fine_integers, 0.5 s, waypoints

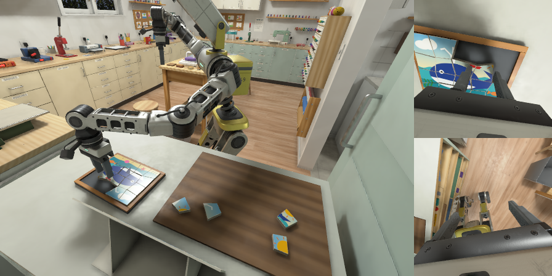R 298 -167 296, 0 0 -100, 0 -100 0, 110. L 533 393 40, -6 5 -100, 73 -68 -8, 48. Base. Camera 306 934 510, -21 -81 -55, -97 22 4
29792,-16671,29606,-31413,0,-1,11000,53307,39268,3994,-28147,-12251,467,4836,0,0,0

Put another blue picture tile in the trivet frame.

29782,-16666,29615,-31413,0,-4,11000,46951,42488,6277,-28227,-13026,206,4836,-3,4,4
